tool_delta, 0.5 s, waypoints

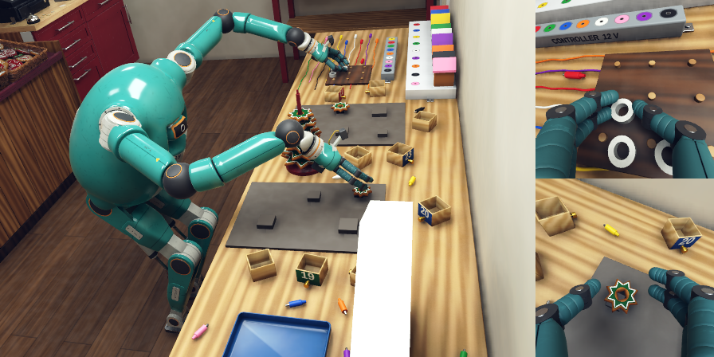R 138 792 1135, 73 68 3, 19 -16 -97, 55, tips 0 -37 145, 12 36 146, -12 36 147. L 194 835 1982, 77 64 3, -15 22 -97, 18, tips 0 17 144, 12 -15 145, -12 -21 147. Base. Camera 866, -8 56 83, 99 14 0

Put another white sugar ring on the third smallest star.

R500500500500500500499t500501500i500499500m500500500 L527511473499500501498t500499500i500498501m500504499 B500500500
